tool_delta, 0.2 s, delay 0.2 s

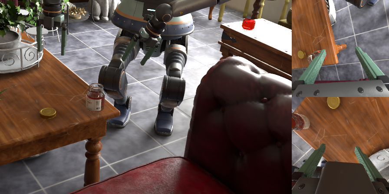R -294 590 1392, -1 100 -6, -99 0 16, 80. L 19 615 1434, -40 91 12, 84 31 45, 80. Camera 779, 5 47 88, 99 -11 0

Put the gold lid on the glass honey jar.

R570481538500510502500 L469462548542518441500
